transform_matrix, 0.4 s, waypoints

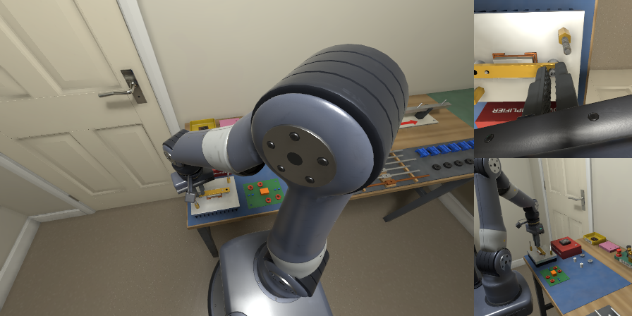R 307 218 74, 0 -1 -100, -28 96 -1, 9. Base. Camera 13 141 624, 60 -10 -80, -17 -99 0
matrix: -0.960 -0.281 -0.001 0.307 -0.281 0.960 -0.008 0.218 0.003 -0.008 -1.000 0.074; gripper: 0.009
base: 0.000 0.000 0.000

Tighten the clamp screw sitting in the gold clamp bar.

matrix: -0.816 0.578 0.006 0.308 0.578 0.816 -0.001 0.218 -0.005 0.002 -1.000 0.075; gripper: 0.000
